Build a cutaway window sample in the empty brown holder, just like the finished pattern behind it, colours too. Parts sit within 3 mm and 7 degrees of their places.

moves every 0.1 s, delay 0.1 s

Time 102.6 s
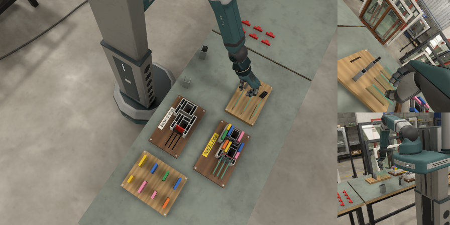C571 R599744365494599491585500447021t515529625i521565625m504565626e531625419

hold
hold
hold
R501513504
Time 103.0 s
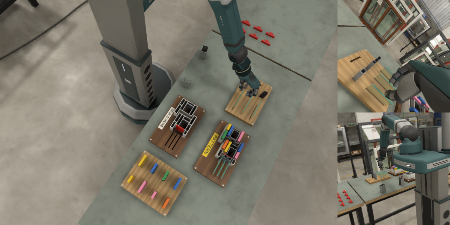C571 R599744365494599491585500447021t515529625i521565625m504565626e531625419

R503526508
R503527507500499500500
R502522504
R500516502
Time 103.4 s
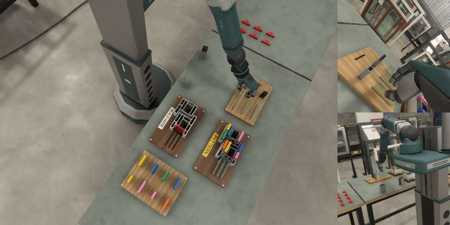C571 R600752367494599491585500448021t515529625i521565625m504565626e533631418

R499512501
R500507500
hold
hold
